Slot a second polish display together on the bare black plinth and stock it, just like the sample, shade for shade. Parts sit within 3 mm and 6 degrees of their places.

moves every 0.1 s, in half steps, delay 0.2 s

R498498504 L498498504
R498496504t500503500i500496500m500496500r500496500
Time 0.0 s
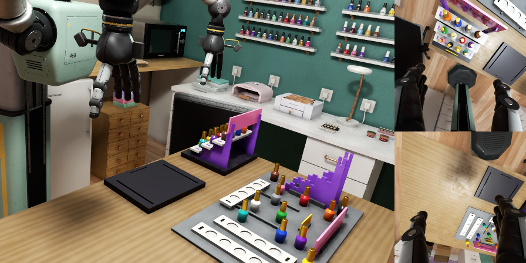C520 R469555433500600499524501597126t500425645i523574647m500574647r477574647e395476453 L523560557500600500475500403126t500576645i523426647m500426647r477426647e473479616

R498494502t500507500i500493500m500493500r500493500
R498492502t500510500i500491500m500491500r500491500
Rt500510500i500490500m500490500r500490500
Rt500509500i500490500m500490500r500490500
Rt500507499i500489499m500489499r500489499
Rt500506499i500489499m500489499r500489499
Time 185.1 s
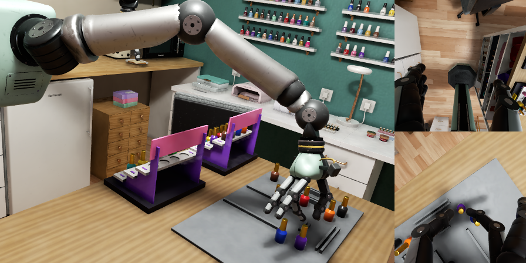C520 R589608433512594468406500465022t500479645i523602629m500519647r477602629e504510462 L437560619499600500579500439126t500576645i523426647m500426647r477426647e364479596

hold
R494508499t500499500m500501500
R492518501
R494532501
R496538500
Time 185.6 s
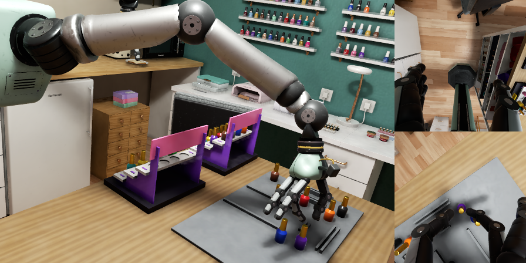C520 R588609433512594468406500465023t500479645i523602629m500519647r477602629e504511462 L437560619499600500579500439126t500576645i523426647m500426647r477426647e364480596

R496534500
R496524500
R496510500
hold
hold
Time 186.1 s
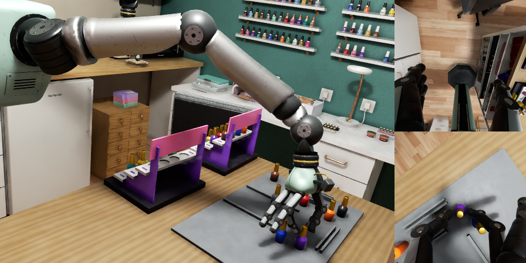C520 R588618433512594468406500465024t500478645i523602629m500520647r477602629e506516462 L437560619499600500579500439126t500576645i523426647m500426647r477426647e364480596

hold
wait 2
Rt500504500m500496500
Rt500505500m500494500
Rt500505500
Rt500505500m500494500
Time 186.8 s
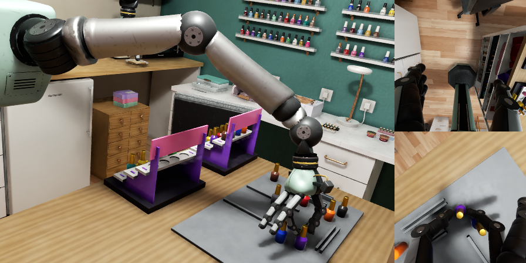C520 R588618433512594468406501465019t500481645i523602629m500517647r477602629e506516462 L437560619499600500579500439126t500576645i523426647m500426647r477426647e364480596

Rt500505500m500494500
Rt500505500m500494500
Rt500503499m500494498
Rt500507497i500496503m500487494r500495504
Rt500512494i500494505m500480490r500494505
Rt500513494i500494505m500481490r500494505
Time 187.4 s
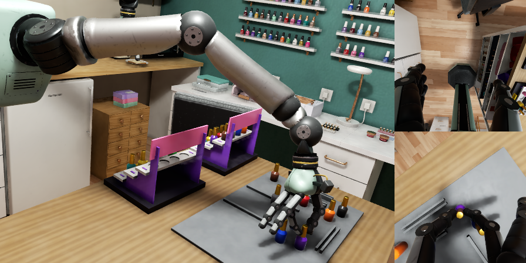C520 R588618433512594468406501465010t500484645i523601630m500512647r477601630e506516462 L437560620499600500579500439126t500576645i523426647m500426647r477426647e364480596

Rt500514494i500494505m500480490r500494505
Ri500493505r500493505
Ri500493504r500493505
Ri500493504r500493504
Ri500493504r500493504
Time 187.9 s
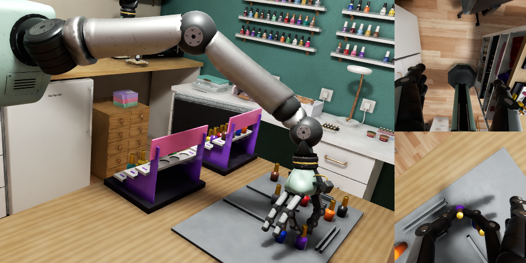C520 R588618433512594468406501465009t500485645i523591638m500512647r477591638e506516462 L437560619499600500579500439126t500576645i523426647m500426647r477426647e364480596

Ri500494504r500493504
Ri500494503r500493504
R496496502i500494503r500493503
Ri500494503
hold
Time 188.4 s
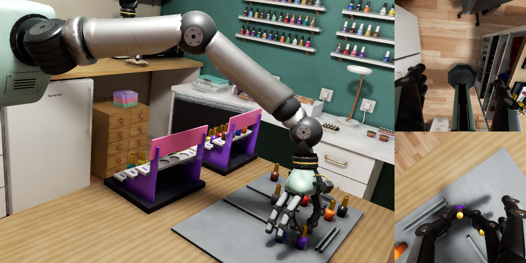C520 R588618433512594468406501465009t500485645i523582643m500512647r477581644e506516462 L437560619499600500579500439126t500576645i523426647m500426647r477426647e364480596

R494496499
hold
R496492500
R496476500
R494452499
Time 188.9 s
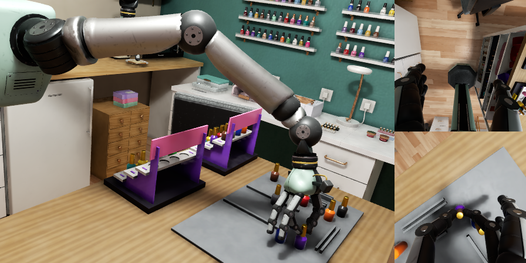C520 R588618433513594468406501465009t500485645i523578645m500512647r477578645e506516462 L437560619499600500579500439126t500576645i523426647m500426647r477426647e364480596

R481426506500506500500
R466406514500514500500
R445406524500524500500
R428412530500532500500
R418420532500536500500
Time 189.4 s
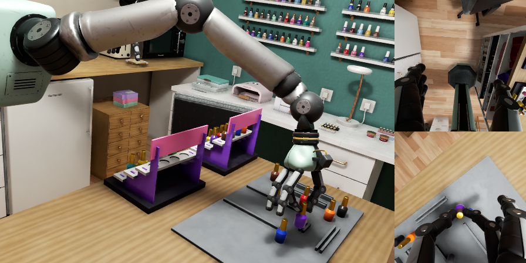C520 R581599436510594467403501475009t500485645i523578645m500512647r477578645e500500461 L437560620499600500579500439126t500576645i523426647m500426647r477426647e364480596

R411426536500540502500
R409434537500542502500e466456484
R406436541500544502500e470468468
R402440541502544502500
R400444543502546502500
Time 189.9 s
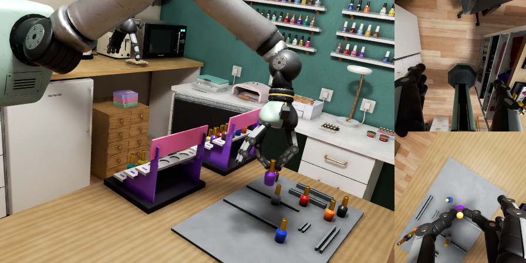C520 R558579445498594466401502511009t500485645i523578645m500512647r477578645e488483456 L437560620499600500579500439126t500576645i523426647m500426647r477426647e364480596

R396448544500548502500
R396454544500548504500e462466496
R396460546502548504500e461470489
R394466546500548502500e462476477
R392474544500548502500e460476477
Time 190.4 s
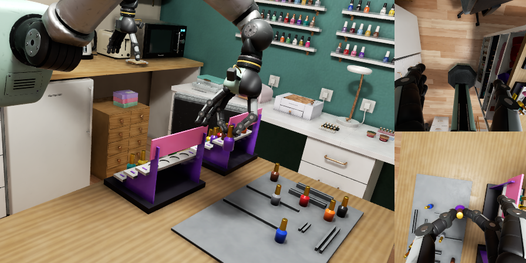C520 R531566457484594470415502552009t500485645i523578645m500512647r477578645e476472449 L437560620499600500579500439126t500576645i523426647m500426647r477426647e364480596

R390482545502550502500e462484467
R390496547502552502500e474504449
R392512546502550502500e483516440
R398532542500546504500e498532435
R407554539500542504500e516552433
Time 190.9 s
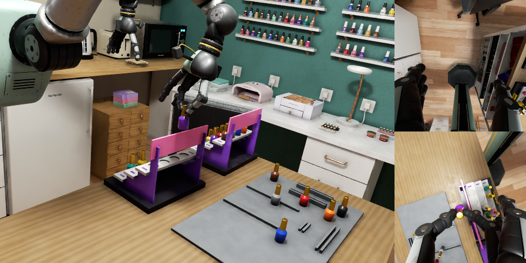C520 R501564468473594481447502585009t500485645i523578645m500512647r477578645e465470435 L437560620499600500579500439126t500576645i523426647m500426647r477426647e364480596

R422578533502536502500e532568437
R441594525502526502500
R462600514500516502500
R477602507500510500500
R487582505
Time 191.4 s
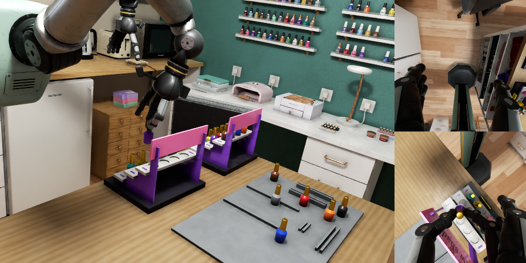C520 R483586475468594489473502596009t500485645i523578645m500512647r477578645e474487422 L437560619499600500579500439126t500576645i523426647m500426647r477426647e364480596

R494556501
R496526498
R496506498
hold
hold
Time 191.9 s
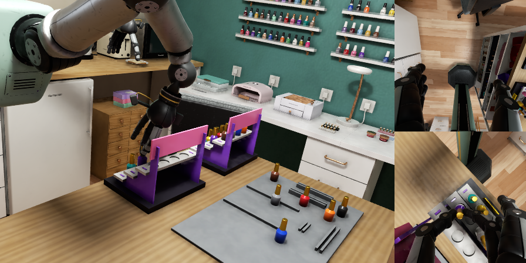C520 R482599476468594490475502597009t500485645i523578645m500512647r477578645e480495421 L437560619499600500579500439126t500576645i523426647m500426647r477426647e364480596

hold
hold
R498498500
R498498498
hold
R498498500
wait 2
R496502500502500500500
